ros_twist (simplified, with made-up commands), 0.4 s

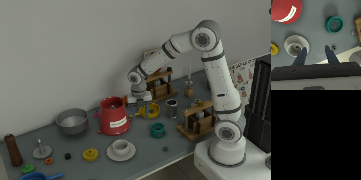R 309 -334 166, -1 0 -100, -95 33 1, 52. Base. Camera 839 789 1065, -35 -78 -52, -89 45 -6

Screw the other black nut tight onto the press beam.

twist: {linear: {x: 0.221, y: -0.050, z: -0.041}, angular: {x: -0.01, y: -0.01, z: 0.62}}
gripper: {position: 0.052}
cmd_vel: {linear: {x: 0.000, y: 0.000}, angular: {z: 0.000}}
